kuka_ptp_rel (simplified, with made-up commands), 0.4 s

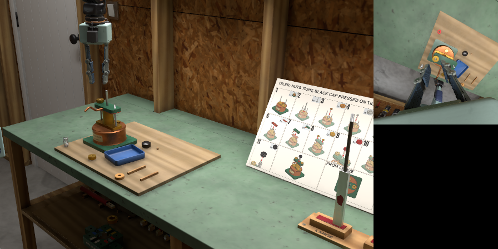R joints -18 34 -4 88 3 59 153, 553 142 247, -2 1 -100, 64 -77 -2, 34. Torso joints 428. Base. Camera -305 -1131 650, 66 66 -36, 70 -71 0

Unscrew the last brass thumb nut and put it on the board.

PTP_REL {A1 -0.35, A2 0.88, A3 -0.44, A4 -0.63, A5 0.43, A6 0.01, A7 2.26}
